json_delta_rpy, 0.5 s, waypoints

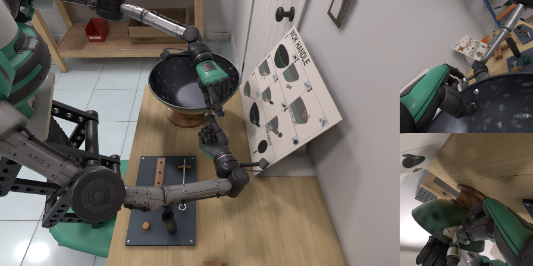R 516 -143 107, 2 84 55, -9 55 -83, 0, tips 10 52 119, 18 52 123, 7 45 62, -10 43 56, -22 42 51. L 518 -145 147, 4 -49 -87, -8 87 -49, 41, tips 15 -13 125, 14 -91 126, 6 -45 63, -10 -43 56, -22 -42 51. Base. Camera 341 -604 646, 17 60 -78, 96 -29 -1

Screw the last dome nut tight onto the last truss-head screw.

{"right": {"position": {"x": 0.7, "y": 0.2, "z": 2.6}, "rotation": {"roll": 0.2, "pitch": -0.3, "yaw": -0.1}, "grip": 0.07, "thumb": {"thumb_x": 5.1, "thumb_y": -20.9, "thumb_z": 5.8}, "index": {"index_x": -2.8, "index_y": 9.9, "index_z": 2.4}, "middle": {"middle_x": -1.0, "middle_y": -1.4, "middle_z": 11.6}, "ring": {"ring_x": 0.1, "ring_y": -3.2, "ring_z": 9.2}, "little": {"little_x": 0.8, "little_y": -2.0, "little_z": 7.6}}, "left": {"position": {"x": -1.2, "y": -0.3, "z": -2.9}, "rotation": {"roll": -1.1, "pitch": -0.2, "yaw": -0.3}, "grip": 0.27, "thumb": {"thumb_x": 1.2, "thumb_y": -13.9, "thumb_z": -1.7}, "index": {"index_x": 1.4, "index_y": 15.9, "index_z": 0.8}, "middle": {"middle_x": 0.0, "middle_y": 0.7, "middle_z": 0.2}, "ring": {"ring_x": -0.2, "ring_y": -0.3, "ring_z": -0.4}, "little": {"little_x": 0.7, "little_y": 0.9, "little_z": 0.3}}, "base": {"forward": -0.2, "left": 0.5, "turn_left": 0.0}}
